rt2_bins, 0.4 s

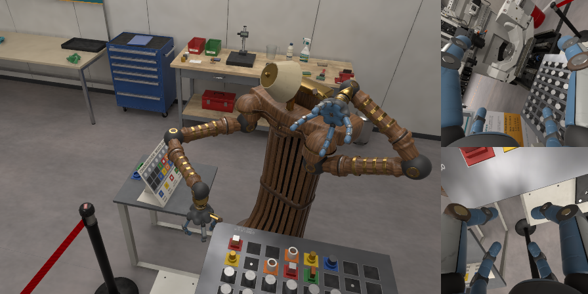R 647 1 1014, 0 0 -100, 89 -45 0, 90, tips 0 -54 179, 55 0 179, 0 55 179, -54 0 179. L 336 339 1656, 95 16 -28, 10 -97 -22, 195, tips 0 110 179, 110 0 179, 0 -110 179, -110 0 179. Base. Camera 1315 804 2346, -56 -57 -61, -73 68 3

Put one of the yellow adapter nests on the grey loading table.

0 101 210 128 129 128 171 138 128 128 128 128 128 128 128 128 128 128 128 128 128 128 128 128 128 128 0 128 128 128 128 128 128 128 128 128 128 128 128 128 128 128
